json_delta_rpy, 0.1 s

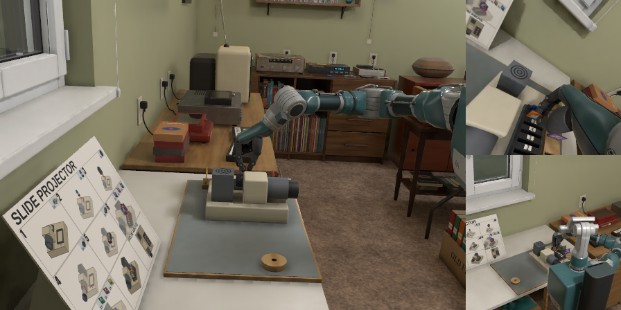R 601 -238 119, 3 3 -100, 100 3 3, 2, tips 14 38 125, 24 55 126, 7 56 125, -10 43 56, -22 42 51. Camera 460 1011 555, 14 -94 -31, -99 -16 4

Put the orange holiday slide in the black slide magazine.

{"arm": {"position": {"x": -1.0, "y": 0.0, "z": 4.9}, "grip": 0.13, "thumb": {"thumb_x": 0.0, "thumb_y": -5.3, "thumb_z": -1.0}, "index": {"index_x": -0.1, "index_y": 4.7, "index_z": 0.0}, "middle": {"middle_x": -0.1, "middle_y": 5.3, "middle_z": -0.2}, "ring": {"ring_x": 0.1, "ring_y": -2.2, "ring_z": 2.3}, "little": {"little_x": -0.6, "little_y": -0.6, "little_z": 1.6}}}
